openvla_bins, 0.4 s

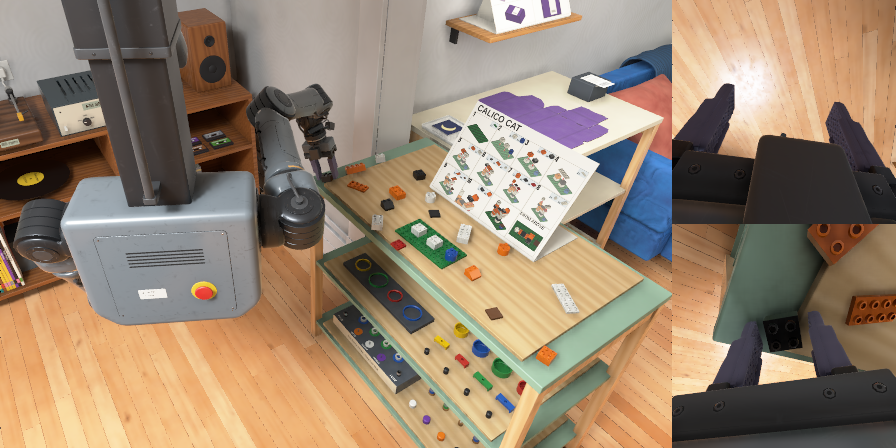R -28 -161 1717, 25 82 51, 91 -3 -41, 47. L -564 78 1727, -2 78 62, 99 -5 11, 94. Base. Camera 1755, 2 -78 -62

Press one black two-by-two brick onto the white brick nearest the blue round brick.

128 128 128 128 128 128 51 128 128 128 128 128 128 255 128 128 128
